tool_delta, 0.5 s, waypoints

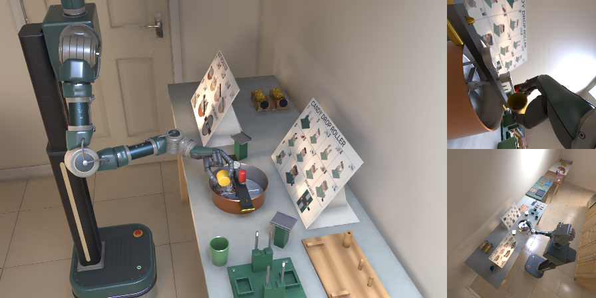R -1 919 1135, 42 57 -70, 85 -52 9, 37, tips 14 19 124, 24 72 125, 7 70 125, -10 43 56, -22 42 51. Base. Camera 1048, 0 58 82, 100 0 0

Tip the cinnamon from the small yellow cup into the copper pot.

R497493520514562555485t503518497i499490498m499493497r500499500l500500500 B500500500
